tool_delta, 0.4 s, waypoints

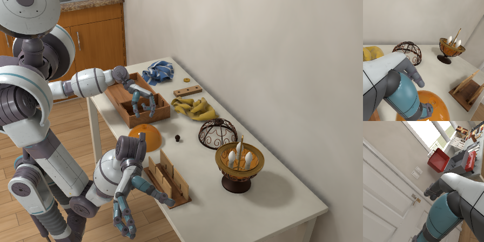R -64 900 782, 69 25 -68, -70 0 -71, 119, tips 21 -14 152, 30 130 154, 6 130 155. L -158 1241 1737, 7 64 -76, -100 2 -8, 26, tips 21 -25 153, 22 -91 155, 9 -54 93. Base. Camera 1379, 1 59 80, 100 -2 0

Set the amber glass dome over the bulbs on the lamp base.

R500499501500500500500 L497506555499500499499t500499500i500500500m499500500 B500500500
